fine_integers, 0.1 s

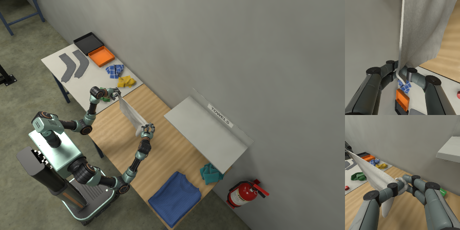R 626 -191 366, 72 60 -34, 64 -77 0, 0, tips 0 -4 141, 12 8 145, -12 9 145. L 627 181 365, 71 -1 -71, -71 -1 -71, 0, tips 0 3 141, 12 -5 145, -12 -7 144. Base. Camera 61 -795 1944, 41 30 -86, 71 -69 10
62607,-19144,36626,-21609,-7836,-15086,0,0,-437,14073,1152,765,14531,-1151,929,14518,62744,18059,36481,-17645,17618,-7448,0,0,339,14052,1151,-487,14454,-1152,-678,14404,0,0,0

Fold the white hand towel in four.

62655,-19217,36495,-21632,-7836,-15062,0,0,1688,12655,1152,-1436,13298,-1152,-1277,13371,62789,18130,36623,-17616,17602,-7268,0,0,-1738,12686,1151,1431,13321,-1151,1278,13386,3,-27,0
